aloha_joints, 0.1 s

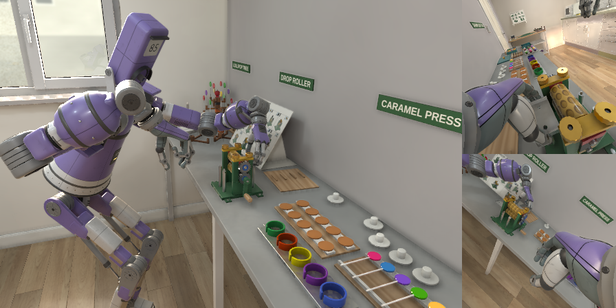R joints 89 92 -27 111 113 -80 -16, 417 -353 254, 0 0 -100, 77 64 0, 28, tips 15 25 124, 24 69 125, 6 68 125, -10 40 66. L joints 97 22 -38 73 82 -90 -16, 587 57 128, -27 -16 -95, -51 86 0, 75, tips 14 -4 124, 23 -93 126, 7 -93 125, -10 -43 56. Torso joints 331. Base. Camera 706 -1145 592, -15 92 -35, 99 17 1
[1.700, 0.393, -0.664, 1.282, 1.429, -1.575, -0.275, 0.78, 0.014, -0.004, 0.124, 0.023, -0.093, 0.126, 0.007, -0.093, 0.125, -0.010, -0.043, 0.056, 1.548, 1.603, -0.471, 1.943, 1.966, -1.405, -0.272, 0.29, 0.015, 0.025, 0.124, 0.024, 0.069, 0.125, 0.006, 0.068, 0.125, -0.010, 0.040, 0.066, 0.331, 0.000, 0.000, 0.000]

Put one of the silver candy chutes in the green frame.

[1.691, 0.394, -0.665, 1.283, 1.426, -1.568, -0.281, 0.62, 0.016, -0.028, 0.123, 0.023, -0.081, 0.126, 0.006, -0.081, 0.125, -0.010, -0.043, 0.056, 1.548, 1.604, -0.471, 1.943, 1.966, -1.405, -0.272, 0.30, 0.015, 0.024, 0.125, 0.024, 0.069, 0.125, 0.006, 0.068, 0.125, -0.010, 0.041, 0.066, 0.331, 0.000, 0.000, 0.000]
